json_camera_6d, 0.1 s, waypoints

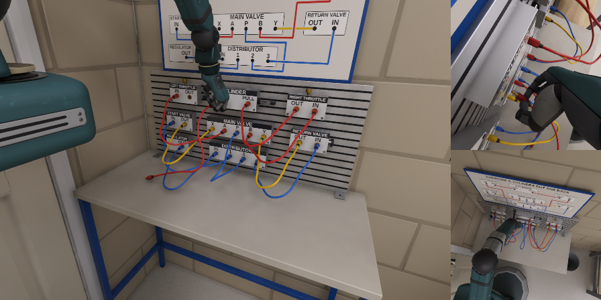R -51 -151 844, -39 45 80, 68 73 -8, 2, tips 18 35 106, 19 57 107, 7 46 63. Camera 466, 2 -92 -39
{"arm": {"position": [-0.051, -0.151, 0.844], "rotation": [0.622, -0.517, 0.588, 0.679, 0.730, -0.076], "gripper": 0.002, "thumb": [0.018, 0.035, 0.106], "index": [0.019, 0.057, 0.107], "middle": [0.007, 0.046, 0.063]}}

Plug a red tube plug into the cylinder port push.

{"arm": {"position": [-0.051, -0.151, 0.843], "rotation": [0.622, -0.519, 0.587, 0.680, 0.730, -0.076], "gripper": 0.000, "thumb": [0.020, 0.053, 0.096], "index": [0.022, 0.041, 0.095], "middle": [0.007, 0.045, 0.063]}}
